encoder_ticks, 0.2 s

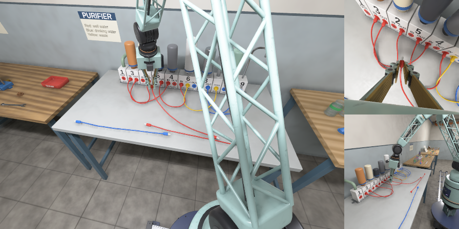R joints 1 32 108 -7 27 20, 831 -29 122, 24 -6 -97, -26 -97 -1, 15. Torso joints 19. Base. Head -24 45. Camera 54 177 651, 65 -29 -70, -41 -91 0
2057,2407,3273,1968,2356,2278,15,19,0,0,2048,1776,2557

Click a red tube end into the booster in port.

2050,2451,3194,1892,2401,2480,0,19,0,0,2048,1776,2557
